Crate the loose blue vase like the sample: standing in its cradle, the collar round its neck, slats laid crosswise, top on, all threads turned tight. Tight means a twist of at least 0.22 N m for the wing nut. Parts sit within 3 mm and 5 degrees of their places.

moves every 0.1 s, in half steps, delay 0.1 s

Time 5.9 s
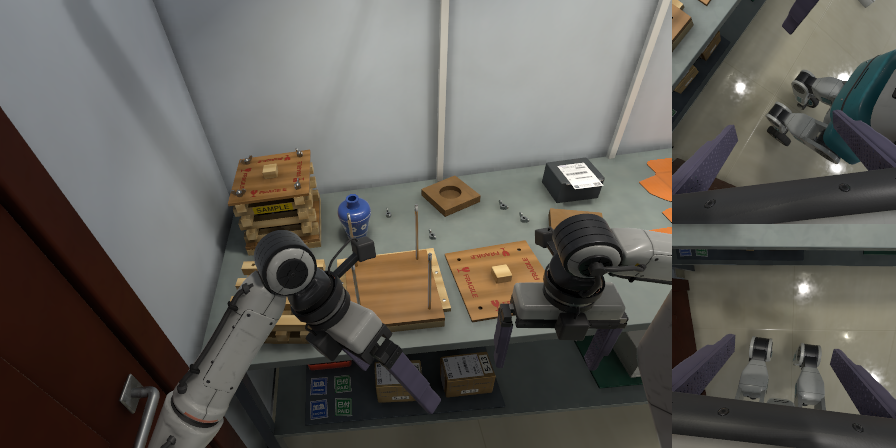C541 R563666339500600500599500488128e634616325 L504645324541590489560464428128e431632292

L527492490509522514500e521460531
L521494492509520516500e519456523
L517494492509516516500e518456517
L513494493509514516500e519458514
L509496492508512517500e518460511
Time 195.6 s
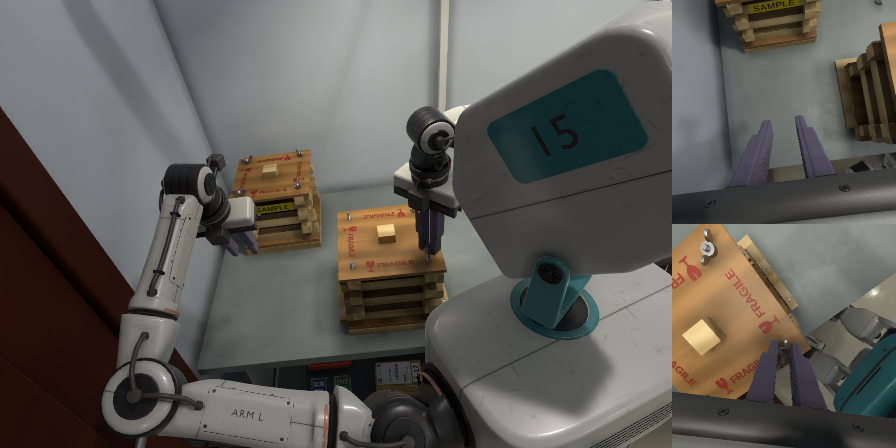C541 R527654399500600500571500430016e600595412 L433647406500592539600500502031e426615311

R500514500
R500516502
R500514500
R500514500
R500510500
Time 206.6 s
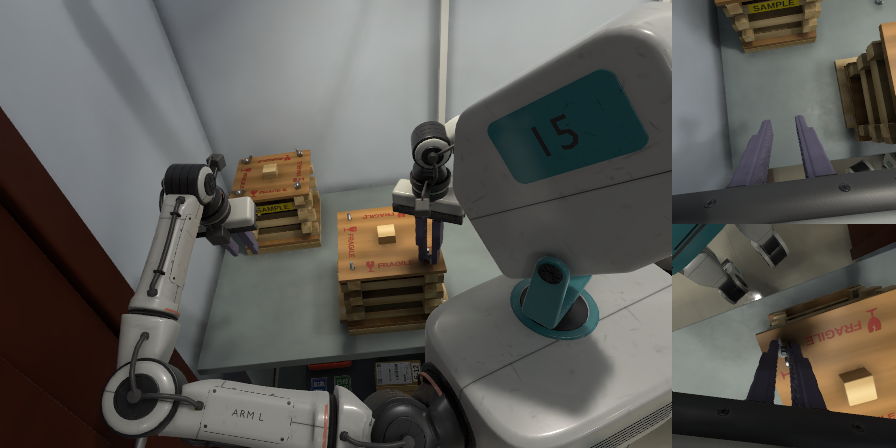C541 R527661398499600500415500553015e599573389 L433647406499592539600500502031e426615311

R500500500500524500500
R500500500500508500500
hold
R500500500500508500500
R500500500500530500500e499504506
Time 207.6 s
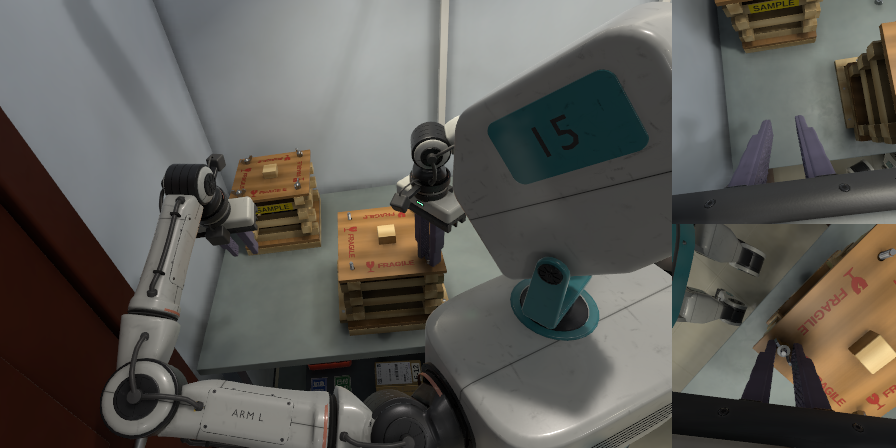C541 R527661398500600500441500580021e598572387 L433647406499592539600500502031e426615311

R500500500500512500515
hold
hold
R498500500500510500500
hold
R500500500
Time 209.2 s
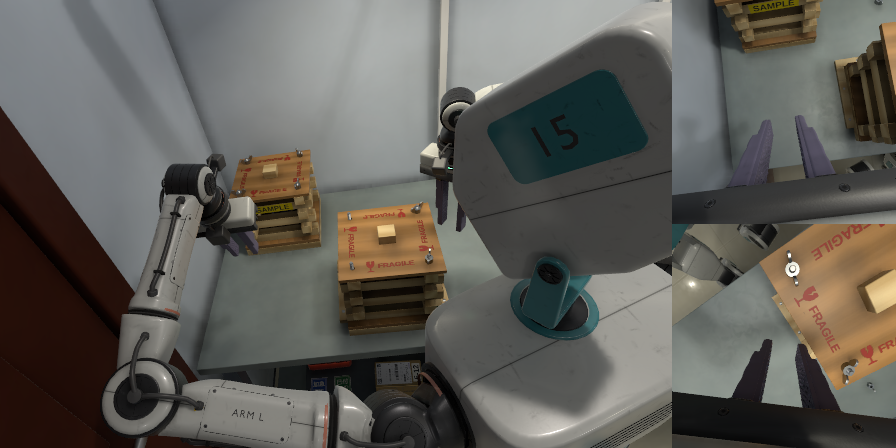C541 R544658420499600500422500562032e615579399 L433647406500592539600500502031e426615311

R561538577502468500500
R558544576502468500500
R556548572500468500500e539550533
R558552572500470500500e542558534
R558554572502470500500
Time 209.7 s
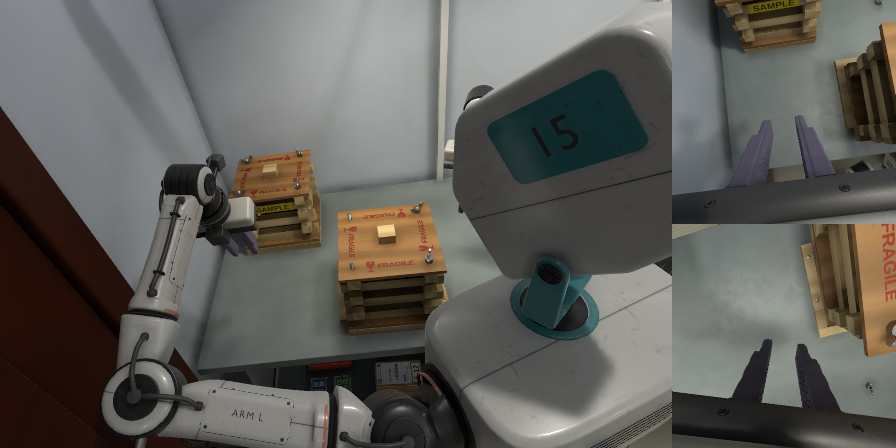C541 R560669441500600499406500535032e627591409 L433647406500592539600500502031e426615311

R556552572502468500500
R556550572502468500500
R556550572502470500500e524556520
R556552572502470500500
R556552572500470500500
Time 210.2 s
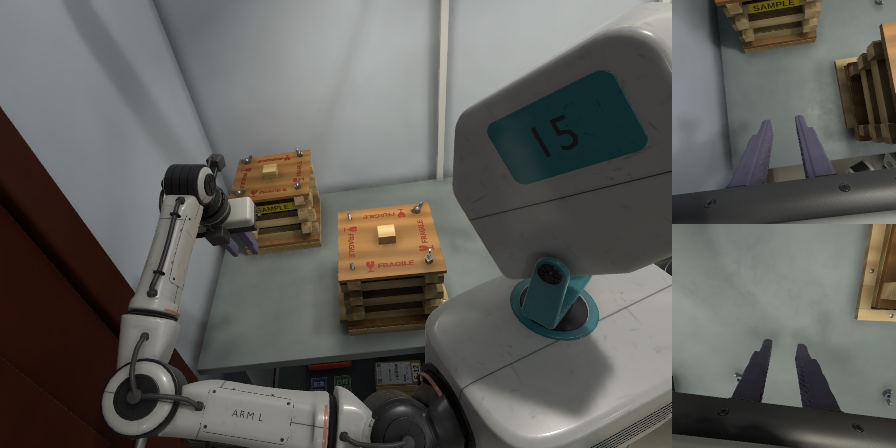C541 R576684461500600499400500506032e635606416 L433647406499592539600500502031e426615311

R556550572502470500500
R556552572502468500500
R556552572502468500500
R553550571502470500500
R544540556502476500500
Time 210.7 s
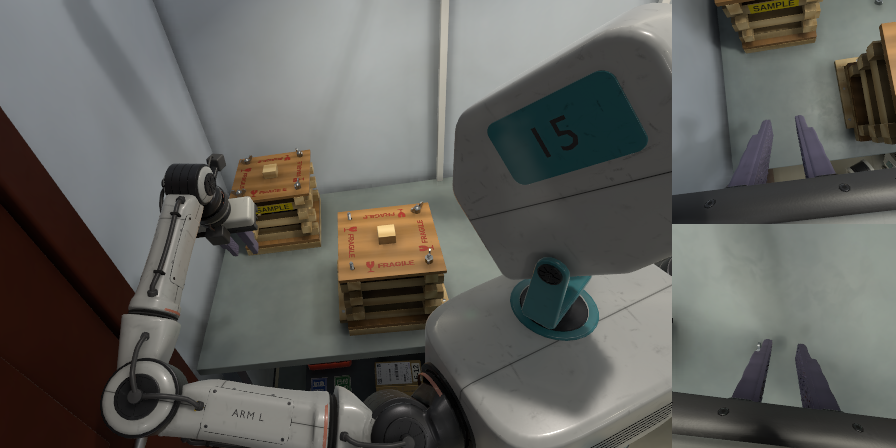C541 R592699482500600499403500477032e635619420 L433647406499592539600500502031e426615311

R531528541502482500500
R515514523
hold
hold
R500500500500500500500
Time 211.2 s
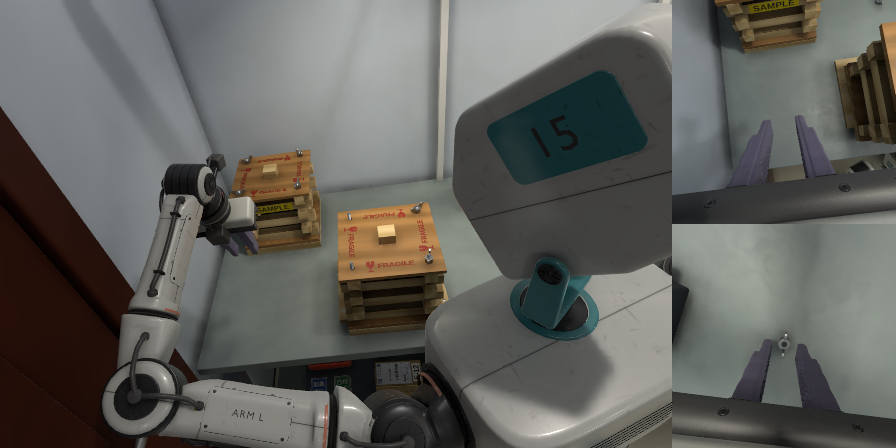C541 R598704489500600500406500466032e632625423 L433647406499592539600500502031e426615311

R500500500
hold
R500502500
R500516500
R500532500
R498534500
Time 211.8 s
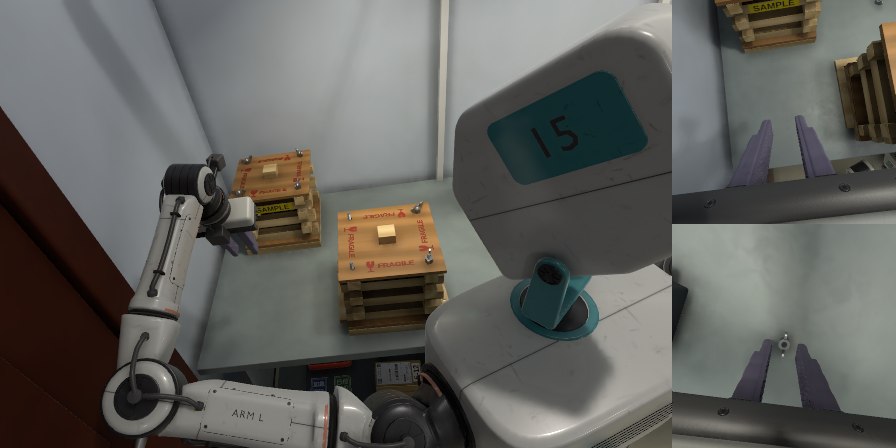C541 R598706489500600500406500466032e631626423 L433647406499592539600500502031e426615311

R500526500
R500512500
hold
R500500500
R500500500500500500468
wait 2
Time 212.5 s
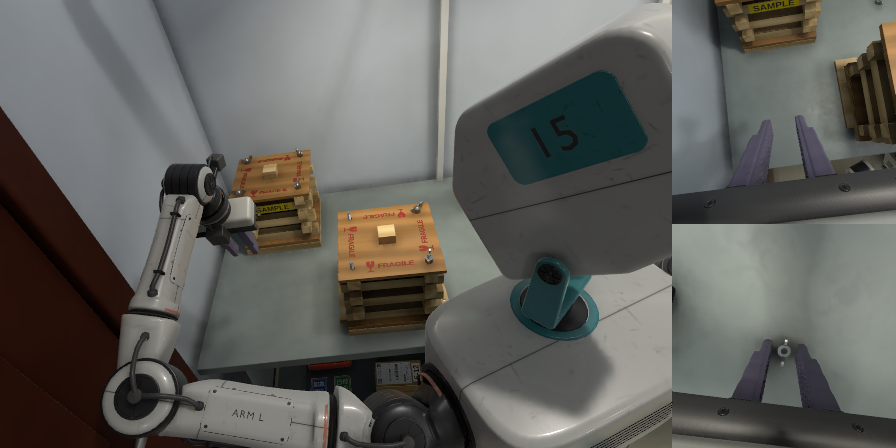C541 R598711489500600500406500466032e631628424 L433647406499592539600500502031e426615311

hold
hold
hold
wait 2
R500472498
R500440492
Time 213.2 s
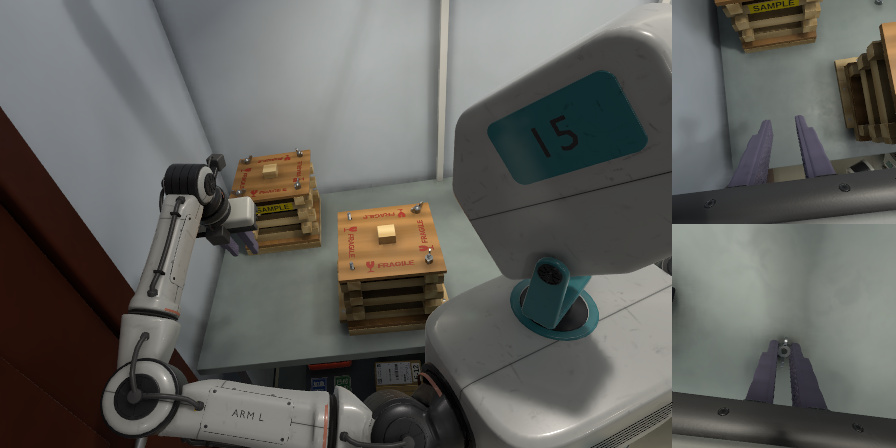C541 R598711489500600500406500466016e631628424 L433647406499592539600500502031e426615311

R501416485
R502406479e517450484
R503400477e515448483
R503400477e514456481 L502498502
R501402477e509458482 L520482508
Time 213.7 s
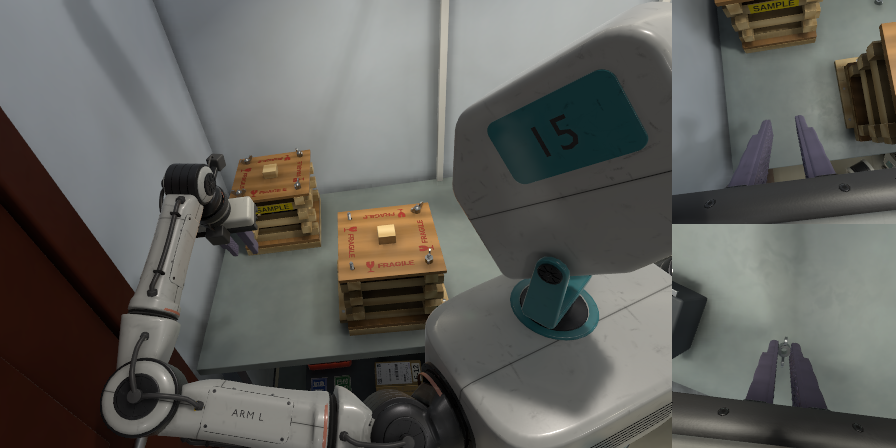C541 R599689485500600500406500466016e636617420 L433647406500592539600500502031e426615311

R501402477 L540464514
R503404477 L555450521
R502408479 L560444524
R501424484 L551452522
R502446487 L538468515
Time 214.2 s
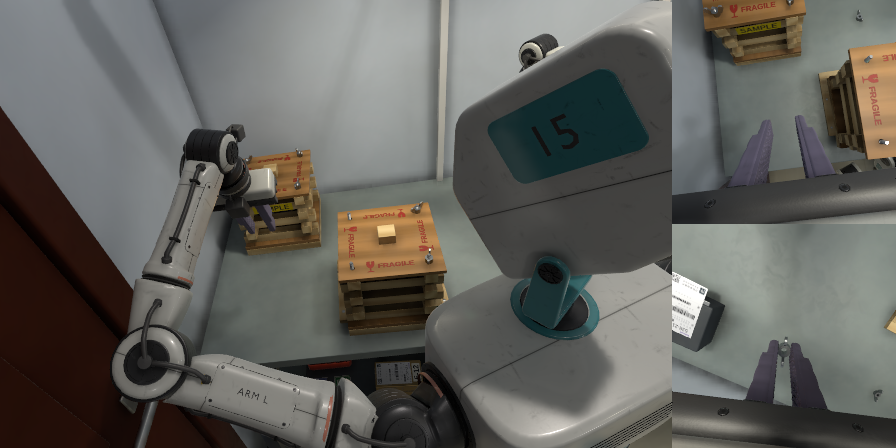C541 R599661479500600500406500467016e637606415 L444637410499592539600500502031e429608318

R501472494 L520482506
L506494501
hold
hold
hold
R500500500
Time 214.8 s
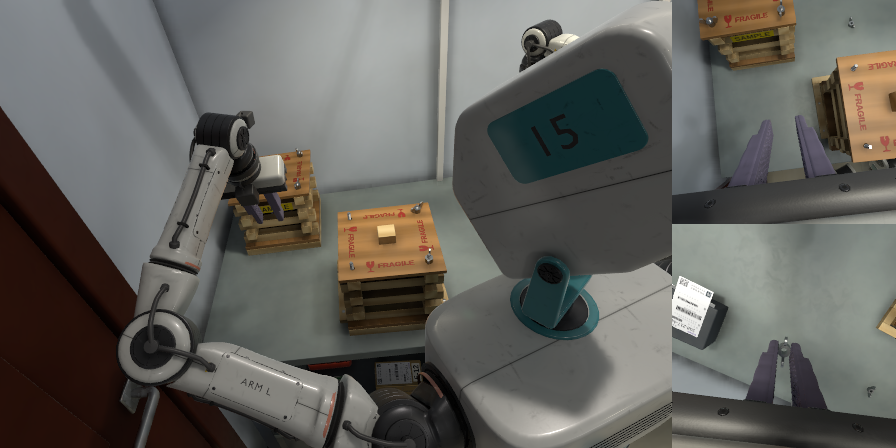C541 R599654477500600500406500466016e636603414 L449632412500592539600500502031e431605322

B500500503
B500500512
B500500525
B500500539
R496500501 L498500498 B500500550
R496500501 L498500498 B500500559
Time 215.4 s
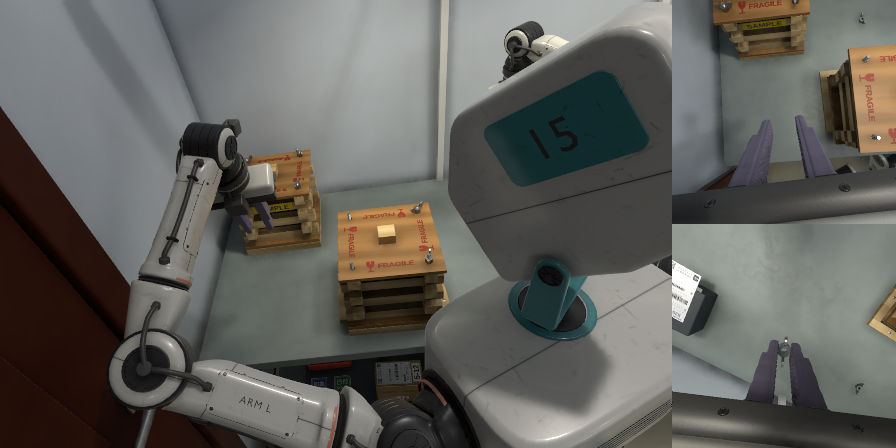C541 R588654479500600500408500460016e629603419 L443632404497592539600500509031e431605312

L498500498 B500500566
B500500571
R498498498 B500500573
B500500572
R500500500 B500500568
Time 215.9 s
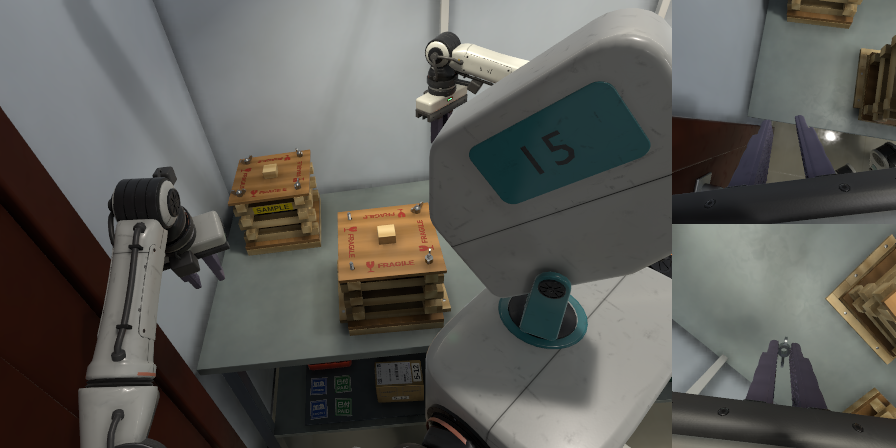C541 R544654481501600500422500438016e599603433 L423632370487592537594500534031e436605279

B500500562
R502500502500500502500 B500500555
B500500545
B500500533
L500500502 B500500520
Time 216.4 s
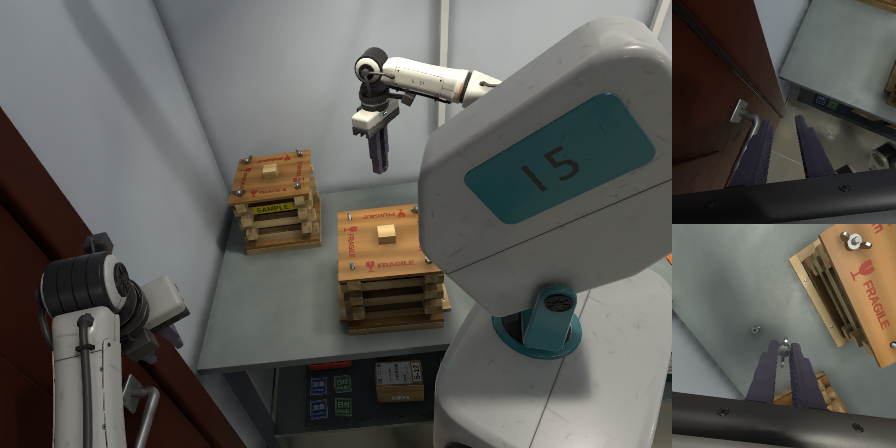C541 R507654473500600500438500422016e572603439 L414632338479592533584500554031e448605252

R502500502
R504500501 L501500504
hold
hold
hold
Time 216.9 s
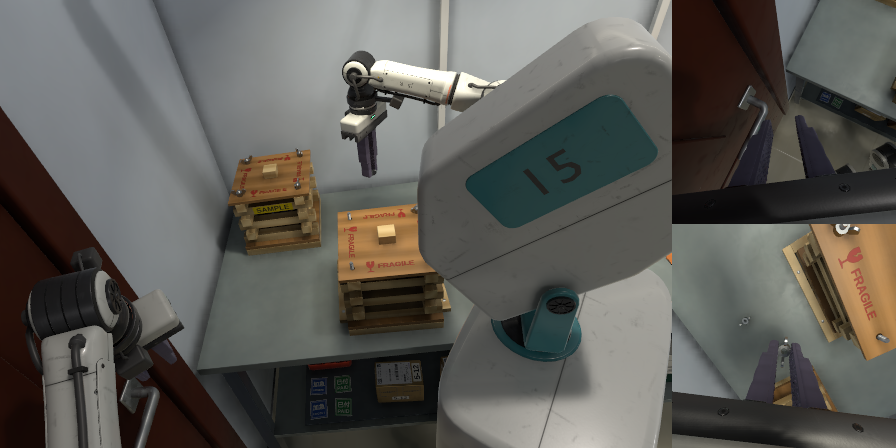C541 R502654471500600500441500419016e569603440 L414632333478592532582500557031e450605248

R496500493500490500500 L500500500
R493500485500478500500
R490500480500470500500
R489500476500466500500
R489500474500464500500
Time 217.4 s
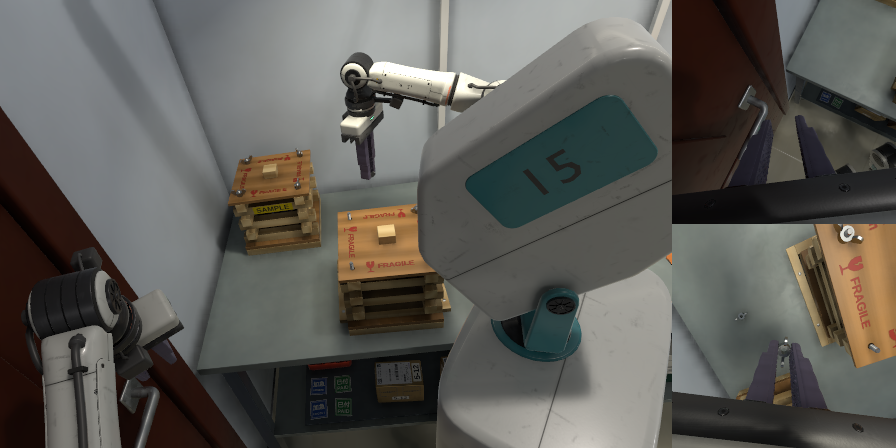C541 R501654468500600500453500412016e568603440 L414632333478592532582500557031e450605248

R489500474500464500500
R489500474498464500500
R487500474498464500500
R487500474500464500500
R489500474500464500500
